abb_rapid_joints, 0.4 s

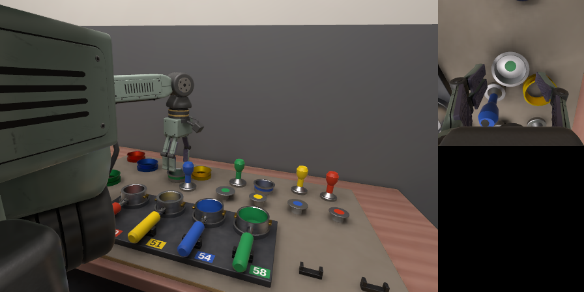R joints -61 103 83 96 76 95 63, 733 105 70, 0 0 -100, 99 -16 0, 80. Torso joints 569. Base. Camera 78 -225 336, 92 27 -27, 30 -95 6
MoveAbsJ [-61.2,103.3,83.1,96.1,76.1,95.3,62.8], vmax, fine, tool0;
g_MoveTo 80.2;
Set_torso [569.3];
Set_base [0.0,0.0,0.0];

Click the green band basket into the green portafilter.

MoveAbsJ [-61.6,102.1,84.3,97.2,77.3,94.1,62.5], vmax, fine, tool0;
Set_base [-0.1,0.0,0.0];
